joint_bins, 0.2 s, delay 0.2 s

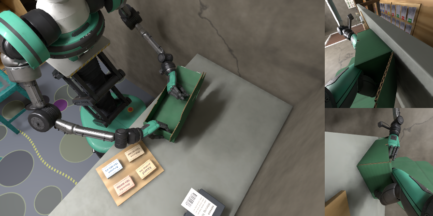R joints 25 25 -30 86 81 -48 -108, 548 -56 833, 65 27 -71, -20 96 18, 4, tips 16 39 122, 21 58 124, 4 59 125, -12 61 122, -28 65 110. L joints -6 28 -13 108 59 -22 -114, 516 171 853, 93 11 -35, -11 99 1, 0, tips 14 -37 123, 21 -50 125, 5 -50 125, -12 -47 120, -28 -88 110. Torso joints 298. Base. Camera 754 -344 1755, -28 38 -88, 80 61 1

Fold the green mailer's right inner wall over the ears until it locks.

124 130 124 135 111 138 129 0 128 128 128 128 128 128 128 128 128 128 128 128 128 127 128 128 128 128 128 128 128 128 0 128 128 128 128 128 128 128 128 128 128 128 128 128 128 128 128 128 128 128
